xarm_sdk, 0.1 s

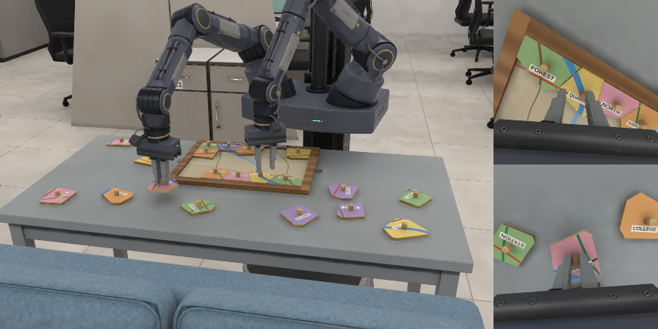R 644 -235 838, 0 0 -100, 1 -100 0, 12. L 442 -12 834, 0 0 -100, 60 -80 0, 29. Base. Camera 1714 515 1450, -83 -38 -41, -41 91 -2
right.set_servo_cartesian([643.8, -234.6, 838.1, -179.9, 0.1, 0.7])
right.set_gripper_position(93)
left.set_servo_cartesian([441.8, -12.0, 833.8, -180.0, -0.3, 36.8])
left.set_gripper_position(223)
base.move(0.0, 0.0, 0.0)

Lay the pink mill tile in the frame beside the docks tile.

right.set_servo_cartesian([596.4, -228.9, 852.2, -179.9, 0.3, 0.7])
right.set_gripper_position(69)
left.set_servo_cartesian([439.6, 23.5, 843.2, -179.9, -0.3, 29.3])
base.move(-0.1, -0.3, 0.0)
